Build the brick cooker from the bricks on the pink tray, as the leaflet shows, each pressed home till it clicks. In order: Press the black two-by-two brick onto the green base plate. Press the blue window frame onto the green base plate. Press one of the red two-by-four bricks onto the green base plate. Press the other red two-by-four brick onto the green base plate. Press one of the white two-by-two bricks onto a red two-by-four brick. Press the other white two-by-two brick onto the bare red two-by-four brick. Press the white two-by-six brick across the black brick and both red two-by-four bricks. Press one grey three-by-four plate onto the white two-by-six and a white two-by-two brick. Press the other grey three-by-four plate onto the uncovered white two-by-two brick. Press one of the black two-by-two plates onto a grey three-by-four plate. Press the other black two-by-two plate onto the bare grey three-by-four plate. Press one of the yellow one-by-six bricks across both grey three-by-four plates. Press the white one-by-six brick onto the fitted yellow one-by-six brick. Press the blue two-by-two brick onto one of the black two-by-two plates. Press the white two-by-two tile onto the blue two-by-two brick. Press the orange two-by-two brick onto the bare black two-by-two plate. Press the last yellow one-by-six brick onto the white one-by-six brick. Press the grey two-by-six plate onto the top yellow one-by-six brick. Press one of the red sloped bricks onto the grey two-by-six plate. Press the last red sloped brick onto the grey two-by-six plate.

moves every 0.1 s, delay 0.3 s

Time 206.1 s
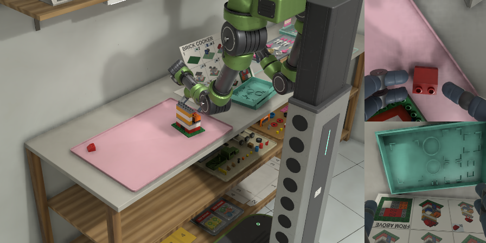C532 R582778823500600500439500420126t500425646i512574647m488574647e612758742 L511812763500600500600500509039t500529630i512472630m488472630e530750683

L500502499500500500500
hold
hold
hold
L501500499t500494499i500505500m500505500
hold
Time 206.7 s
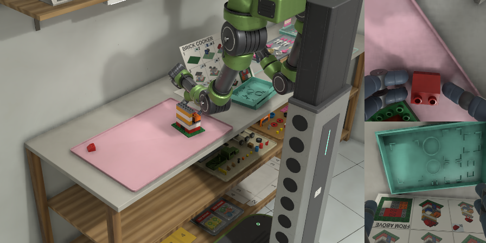C532 R582778823500600500439500420126t500425646i512574647m488574647e612758742 L511815763500600500600500509039t500529630i512472630m488472630e530750683

Lt500495500i500505500m500505500
Lt500495500i500505500m500505500
Lt500501500i500505500m500505500
Lt500497498i500502499m500502499
Lt500492495i500505497m500505497
Lt500485492i500508496m500508496
Lt500485492i500510496m500509496
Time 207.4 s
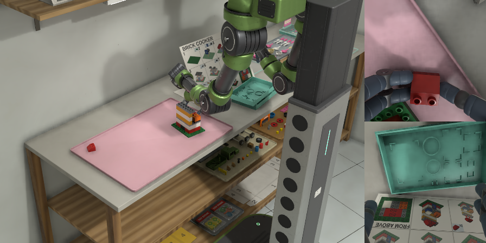C532 R582778823500600500439500420126t500425646i512574647m488574647e612758742 L511815763500600500600500509029t500524630i512478631m488478631e530750683

Li500511496m500510496
L500499499t500487494m500511496
Li500511495
hold
hold
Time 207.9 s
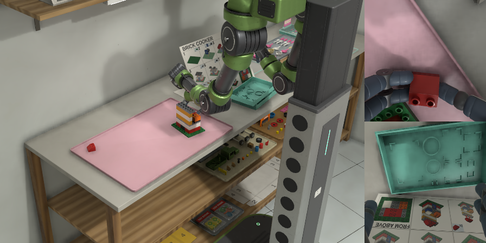C532 R582778823500600500439500420126t500425646i512574647m488574647e612758742 L511815763500600500600500509026t500521628i512478630m488478630e530750683

L500490499
L500479498501499501500
L499459496502495501500
L498443492502490502500
L493432483503483503500
L488431471502477504500
L482438457502472503500
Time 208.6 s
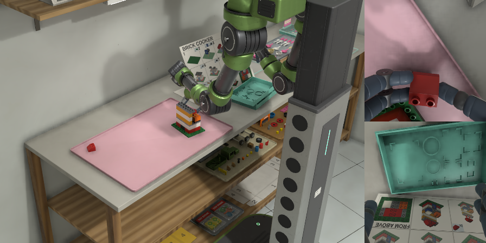C532 R582778823500600500439500420126t500425646i512574647m488574647e612758742 L511810762499600501600501510026t500521628i512478630m488478630e530750682

L478450447500469503500
R500499499 L476468444499470502500
L477484448498473501500
L482497461496480500500t500488495m500511495
L489504475494487499500
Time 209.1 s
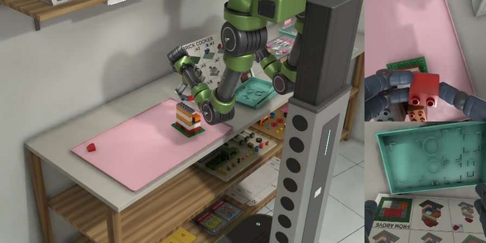C532 R582778823500600500439500420126t500425646i512574647m488574647e612758742 L506786752495600503592504538026t500521628i512478630m488478630e533755671

L495506487
L498504494
hold
hold
hold
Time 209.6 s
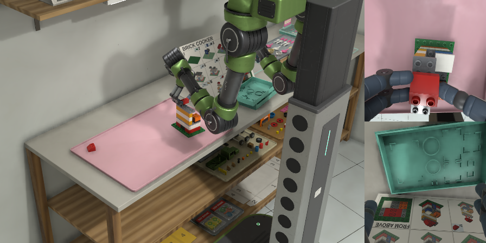C532 R582778823500600500439500420126t500425646i512574647m488574647e612758742 L499783737494600497579506561026t500521628i512478630m488478630e535757662

L500502499501500499500
L500505499502500498500
L499506499
L500506499
L500504500501500499500
L500502500
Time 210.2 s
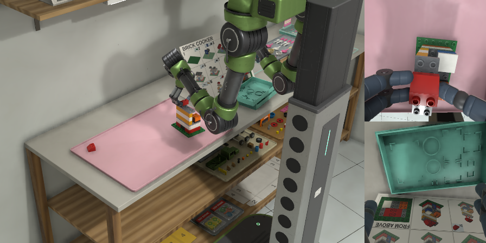C532 R582778823500600500439500420126t500425646i512574647m488574647e612758742 L499784737495600496579506561026t500521628i512478630m488478630e535758662

L499501499
L499501497
L500501497
L502501497
L503500498
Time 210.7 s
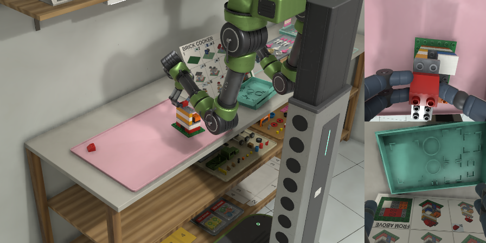C532 R582778823500600500439500420126t500425646i512574647m488574647e612758742 L499786737497600497579504561026t500521628i512478630m488478630e535758662

L503500500
L501500500
L500501500
L499501499
hold
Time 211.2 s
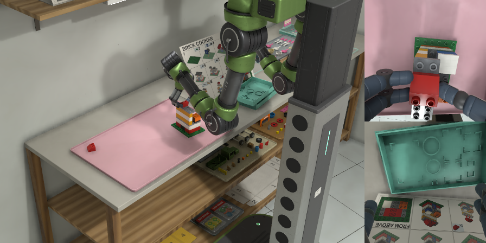C532 R582778823500600500439500420126t500425646i512574647m488574647e612758742 L499786737497600497579504562026t500521628i512478630m488478630e536758661

hold
L499503499
L500506499
L500508498
L500511498
L500511498
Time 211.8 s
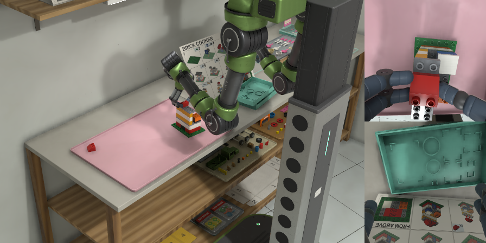C532 R582778823500600500439500420126t500425646i512574647m488574647e612758742 L499786737497600498579504561026t500521628i512478630m488478630e535758661

L500511498
Lt500489496i500512495m500511495
Lt500488494i500511497m500510497
hold
hold
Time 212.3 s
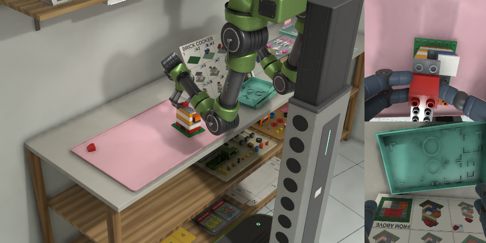C532 R582778823500600500439500420126t500425646i512574647m488574647e612758742 L499788737497600498579504561025t500520627i512478629m488478629e536758661

hold
L500503498t500494498i500506499m500506499
L499499499t500500501i500501500m500501500
L499498499t500501500i500499500m500499500
L500498499t500502500i500498500m500498500
L500497499t500503500i500497500m500497500
L501494499i500497500m500497500
L501488499502500501500t500502500
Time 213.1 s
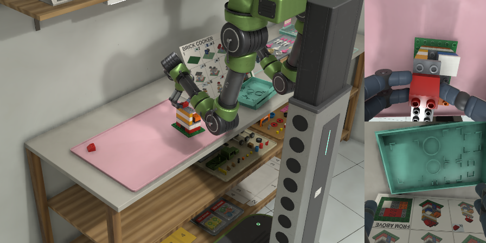C532 R582778823500600500439500420126t500425646i512574647m488574647e612758743 L499787737497600497579504561028t500522627i512477629m488477629e536758661

L500480498504499502500t500502500
L494468495507497504500t500503502i500499501m500499501
L485461491508493504500t500503502i500499501m500499501
L467470483507486504500
L451486476504480502500m500499501
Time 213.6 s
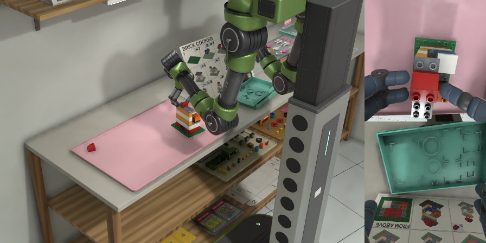C532 R582778823500600500439500420126t500425646i512574647m488574647e612758742 L499785737496600499579504562035t500525627i512474629m488474629e536758661

L439503471502475500500t500501500i500499500
L433512469501472499500
L432516468500471498500
L432518467500471498500
L432519467500471498500
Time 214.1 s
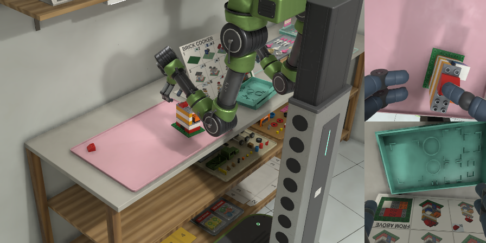C532 R582778823500600500439500420126t500425646i512574647m488574647e612758742 L486776731492600505566501575039t500528629i512473630m488472630e533758659

L432521467500471498500
L432522468500472498500
L431522468499473499500
L431523468499473499500
L431524468500474499500
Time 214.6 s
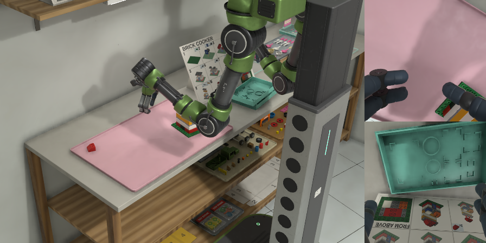C532 R582778823500600500439500420126t500425646i512574647m488574647e612758742 L460783718494600503532499595040t500529629i512472630m488472631e526757657

L432525468500475499500
L432526468500476499500
L432527468500477499500
L434528469500478499500
L441527472500481499500
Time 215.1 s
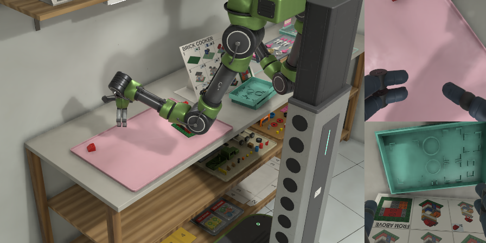C532 R582778823500600500439500420126t500425646i512574647m488574647e612758742 L433792706497600501496499600040t500529629i512472630m488472631e514753657

L450526476500485499500
L464522483500489499500
L477517489500493500500
L488510494
hold
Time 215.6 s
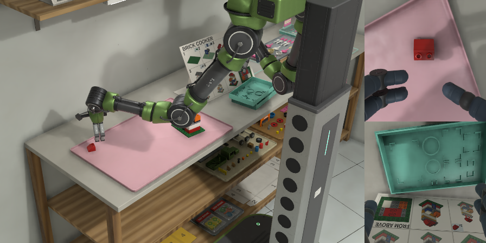C532 R582778823500600500439500420126t500425646i512574647m488574647e612758742 L408803694500600500469500595040t500529629i512472630m488472631e498745656

hold
hold
hold
hold
hold
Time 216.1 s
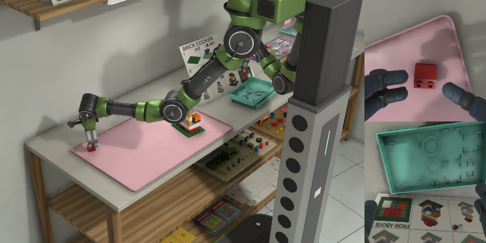C532 R582778823500600500439500420126t500425646i512574647m488574647e612758742 L402808691500600500463500593040t500529629i512472630m488472631e492741656

hold
L501498501
hold
hold
L501499500
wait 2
L501506499500499500500
L502512499499498500500
L502518499
L502518499
L501515499500499500500
L501511500
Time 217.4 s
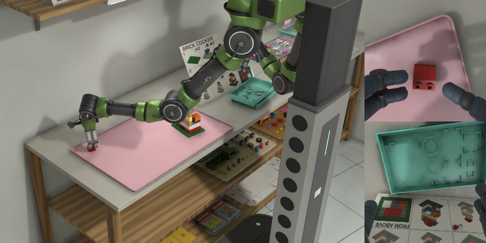C532 R582778823500600500439500420126t500425646i512574647m488574647e612758742 L402809691500600500462500593040t500529629i512472630m488472631e492741656

hold
hold
hold
hold
Lt500495500i500505500m500505500
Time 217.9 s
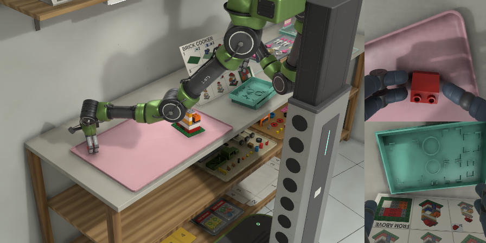C532 R582778823500600500439500420126t500425646i512574647m488574647e612758742 L402815691500600499461501592040t500529629i512472630m488472631e491740657

hold
Lm500505500
Lt500496500i500505500m500505500
L501499499t500496500i500505500m500505500
Lt500501500m500501500
Lt500495498i500503499m500503498
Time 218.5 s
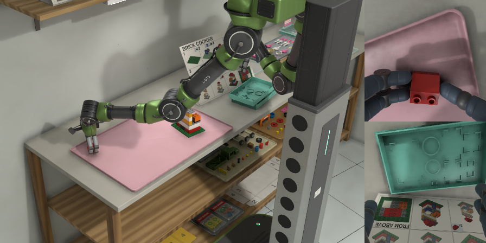C532 R582778823500600500439500420126t500425646i512574647m488574647e612758742 L402815691500600500461500592031t500525629i512476630m488476631e491740657

Lt500489494i500506497m500507496
Lt500484491i500509495m500511495
Lt500486492
Li500511495m500511495
L501499500t500487494
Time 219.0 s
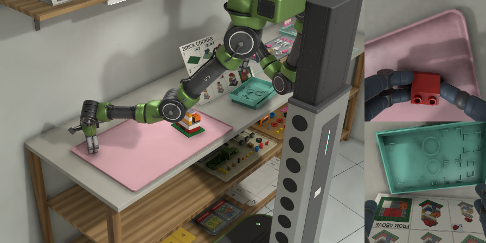C532 R582778823500600500439500420126t500425646i512574647m488574647e612758742 L402815691500600500461500592027t500522628i512479630m488479630e491740657

Lm500512495
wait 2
R501498500 L501497500
R501493500e499493501 L501492500e498492501
R501485500e499485501 L501485500e498483501
R501476499e499476501 L501475499e498475500
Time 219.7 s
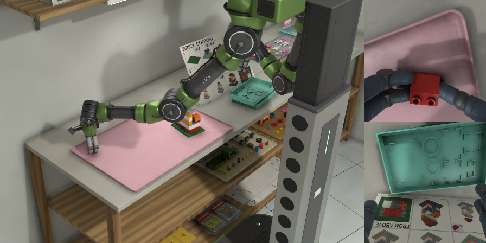C532 R582778823500600500439500420126t500425646i512574647m488574647e612758742 L402815691500600500461500592026t500521628i512478630m488479630e491740657

R501468499e499472502 L501468499e499471500
R501465499e498470503 L501464499e500471500
R501466500e498470503 L502466500e499471500
R501469500e499471502 L502468500e499470501
R501470500e499470501 L501469500e498470501
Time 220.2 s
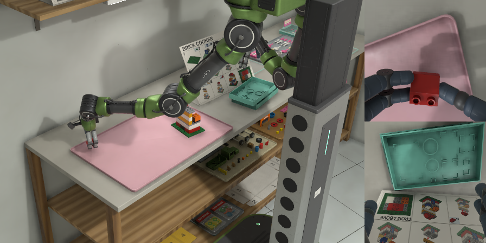C532 R582770823500600500439500420126t500425646i512574647m488574647e612753742 L402808691500600500461500592026t500521628i512479630m488479630e491735657

R501471500e500471501 L501470500e498469501
R501471499e500471501 L501470499t500488495e498469501
R501472499e500471500 L501471499e498469501
R501472499e500471500 L501471499e498469501
R501474500e500471500 L501474500e497468501
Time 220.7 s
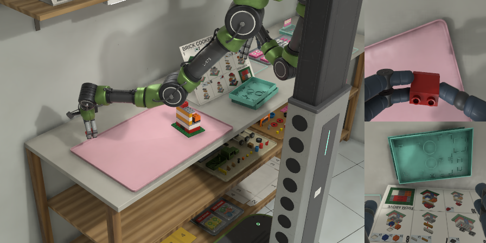C532 R582758823500600500439500420126t500425646i512574647m488574647e612741743 L402796691500600500461500592026t500521628i512479630m488479630e492723657

R501480500e501474499 L501479500e496471501
hold
hold
hold
hold
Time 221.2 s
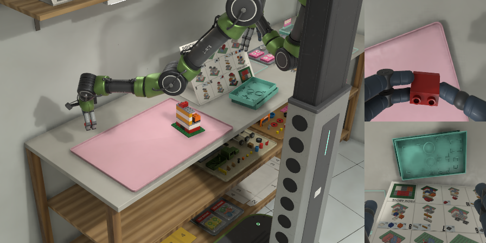C532 R582748823500600500439500420126t500425646i512574647m488574647e612730743 L402786691500600500461500592026t500522628i512479630m488479630e491712657

L507497502501505501500
L515497504501511503500
L527495508502523506500
L538494511502533509500
L546493514502542511500
L549493516502547513500
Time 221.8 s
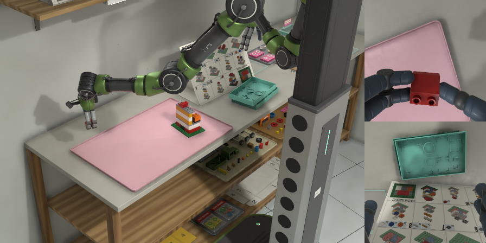C532 R582747823500600500439500420126t500425646i512574647m488574647e612728742 L403785692499600500465500594026t500522628i512479630m488479630e493711656

L549493516501549514500
L548493515500550515500
L547493515499551515500
L546494514497551516500i500512494
L544494514496551516500
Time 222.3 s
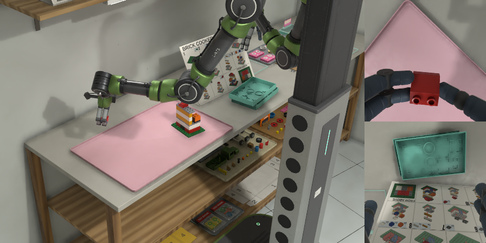C532 R582747823500600500439500420126t500425646i512574647m488574647e612728742 L419783697486599506517497598026t500522628i512479630m488479630e507720655

L544495514495551517500
L543495513494550518500
L543495513493550519500
L542495513492550520500
L541495513491549521500
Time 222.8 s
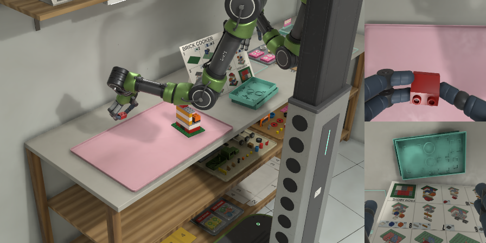C532 R582747823500600500439500420126t500425646i512574647m488574647e612728742 L436781703471594517575511565026t500522628i512479630m488479630e520725654

L541496512490549521500
L541496512489549521500
L541496512488549520500
L541495513486549519500
L541495513485549518500
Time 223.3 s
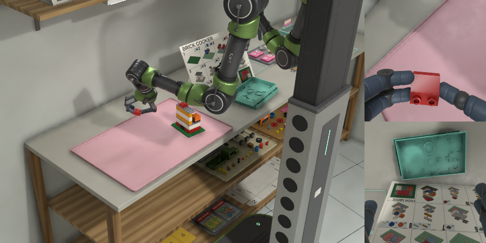C532 R582747823500600500439500420126t500425646i512574647m488574647e612728742 L452779709462588529592539504026t500522628i512479630m488479630e533728652

L541495513484549517500
L541496513484549516500
L541496513484549515500
L540496514483549514500
L541496514482549512500
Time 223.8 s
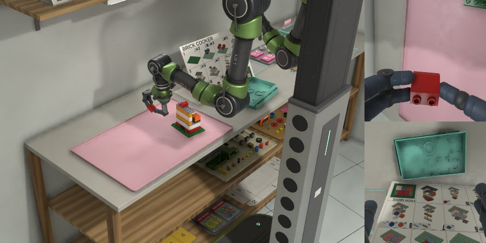C532 R582747823500600500439500420126t500425646i512574647m488574647e612728742 L467777715462584539560554442026t500522628i512479630m488479630e544730648

L540496514480549509500
L541497514479549506500
L540497514478549503500
L541498515478549500500
L541499515477548497500
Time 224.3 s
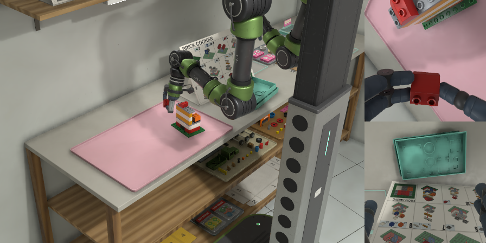C532 R582747823500600500439500420126t500425646i512574647m488574647e612728742 L483776721474588540499542409026t500522628i512479630m488479630e548730644

L540501516478547495500
L535507513480541494500
L528513511483533494500
L518518506488521495500
L509518503492511496500
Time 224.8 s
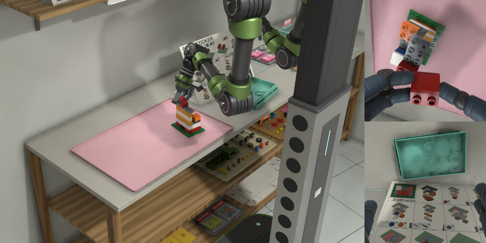C532 R582747823500600500439500420126t500425646i512574647m488574647e612728742 L499776727495597522441515421026t500522628i512479630m488479630e546730649

L504513500495505498500
L501507499
hold
hold
hold
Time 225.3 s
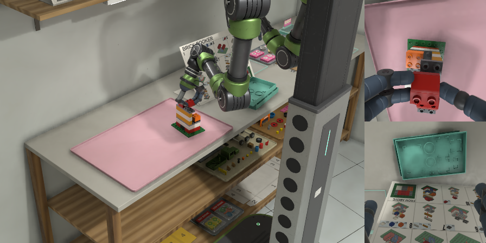C532 R582747823500600500439500420126t500425646i512574647m488574647e612728742 L507782729506600505420508440026t500522628i512479630m488479630e545729655

hold
hold
L500500499
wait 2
L497504500500499501500
L495508501500499502500
L494510501
L495508501
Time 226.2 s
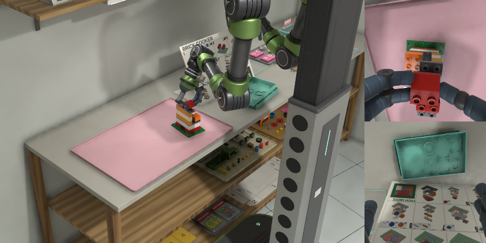C532 R582747823500600500439500420126t500425646i512574647m488574647e612728742 L507783729506600504420507440026t500522628i512479630m488479630e545729655

L497505500
hold
L499501500t500488496
L499501501
L497501500
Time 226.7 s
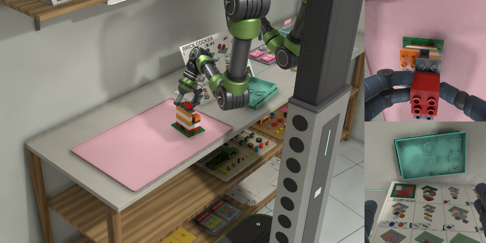C532 R582747823500600500439500420126t500425646i512574647m488574647e612728742 L505786730504600504420506440026t500522628i512479630m488479630e544729656

L497501499
L498501497500500500500
hold
L501501497
L501501498
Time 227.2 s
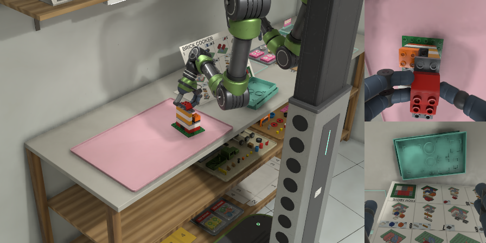C532 R582747823500600500439500420126t500425646i512574647m488574647e612728742 L504786730504600504420506440026t500522629i512479630m488479630e544729657

L501501499
L501501499
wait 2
L501504499
L501506498
L501509498
L501510498
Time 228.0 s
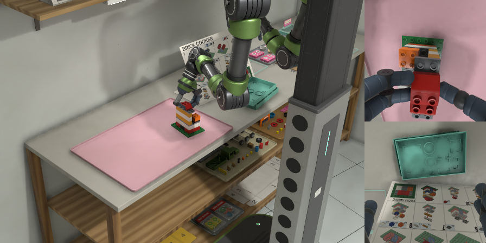C532 R582747823500600500439500420126t500425646i512574647m488574647e612728742 L504786730504600504421505440026t500522629i512479630m488479630e544729657

L501511498
L501512497
hold
Lt500487493i500510497m500511496
hold
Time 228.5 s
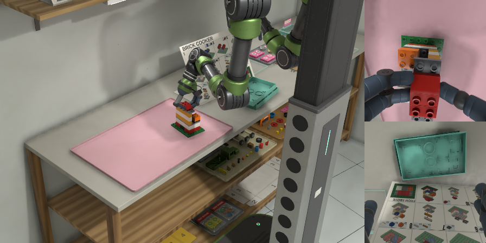C532 R582747823500600500439500420126t500425646i512574647m488574647e612728742 L504787730504600504420505440025t500521628i512479629m488479630e544729657

hold
R500499499
hold
L502507497t500490496i500508498m500508498
L502503498t500497499i500503500m500503500
L501499498t500501500i500500501m500500501
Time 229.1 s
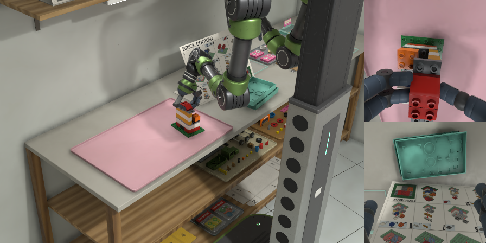C532 R582747823500600500439500420126t500425646i512574647m488574647e612728743 L504788730504600504421505440025t500521627i512479628m488479629e544729657

L501498499t500502500i500498500m500499500
Lt500503500i500497500m500497500
L501497499t500503500i500497499
L501494499m500497500
L501488499i500499500
L502481497t500502501i500498501m500498500
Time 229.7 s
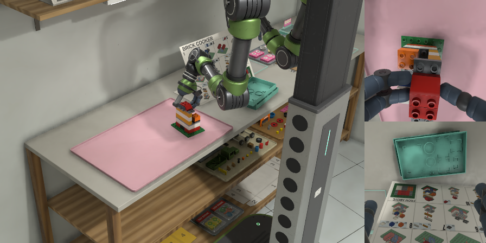C532 R582747823500600500439500420126t500425646i512574647m488574647e612728742 L504787730504600504420505440031t500524627i512476629m488476629e544729657

L508471489501501501500t500502502m500498501
L517463479503502503500t500506502i500494502m500495501
L529463465505503504500t500514512i500487512m500487512
L538467454507504505500
L544474446508506506500
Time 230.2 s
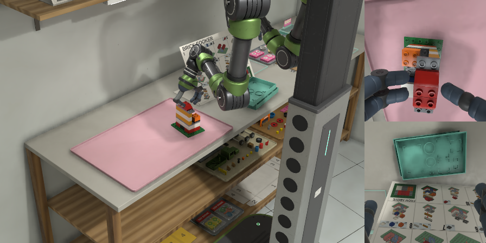C532 R582747823500600500439500420126t500425646i512574647m488574647e612728742 L505781729504600504420505440037t500527628i512473629m488473630e544729656

L547479442509507506500m500497502
L548485442509509506500
L547489443509510505500
L543494448508511504500
L536499454507510503500
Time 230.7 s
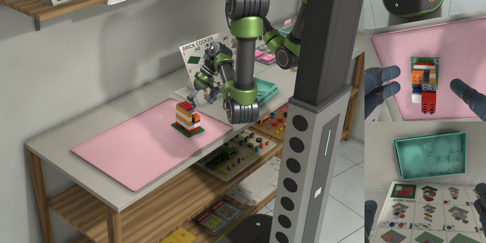C532 R582747823500600500439500420126t500425646i512574647m488574647e612728742 L520770711496599514416504446063t500541640i512460641m488461641e550729632

L526504466505508502500
L517508478503506501500
hold
hold
L502502498
